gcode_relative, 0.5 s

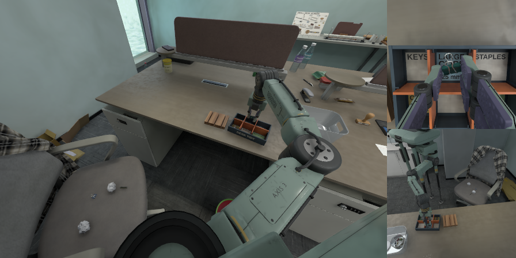R 665 -548 831, 13 -18 -97, -81 -59 0, 23. Base. Camera 231 -29 1336, 65 -25 -72, -36 -93 0

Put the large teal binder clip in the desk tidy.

G91 G1 X-0.6 Y0.1 Z-40.5 A0.7 B0.2 C0.1 S0.0
